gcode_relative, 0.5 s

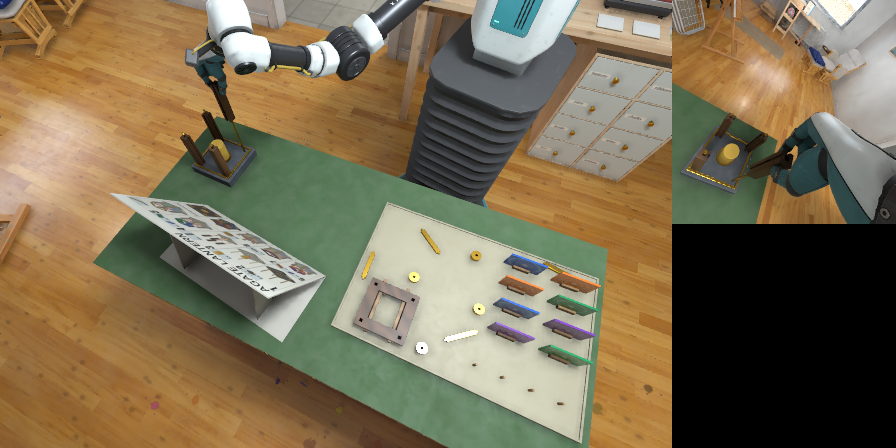R 544 -528 269, -1 -3 -100, 8 -100 3, 6, tips 16 31 124, 16 59 125, 6 45 63, -10 43 56, -22 42 51. Base. Camera 911 135 823, -36 -30 -88, -59 81 -4

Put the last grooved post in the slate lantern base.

G91 G1 X-2.6 Y1.4 Z-6.2 A0.0 B0.0 C0.0 S0.0
